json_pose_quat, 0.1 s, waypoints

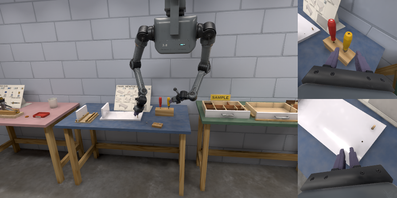R -35 -379 59, -33 -43 -84, -80 60 0, 16. L -139 -28 173, -67 -52 -53, -61 79 1, 50. Base. Camera 1477 96 748, -92 -21 -32, -21 98 -4
{"right": {"position": [-0.035, -0.379, 0.059], "rotation": [0.253, 0.429, -0.858, 0.125], "gripper": 0.016}, "left": {"position": [-0.139, -0.028, 0.173], "rotation": [0.461, 0.286, -0.826, 0.154], "gripper": 0.050}, "base": [0.000, 0.000, 0.000]}

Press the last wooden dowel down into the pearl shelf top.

{"right": {"position": [-0.036, -0.379, 0.054], "rotation": [0.252, 0.430, -0.858, 0.125]}, "left": {"position": [-0.138, -0.027, 0.172], "rotation": [0.465, 0.281, -0.825, 0.156]}}
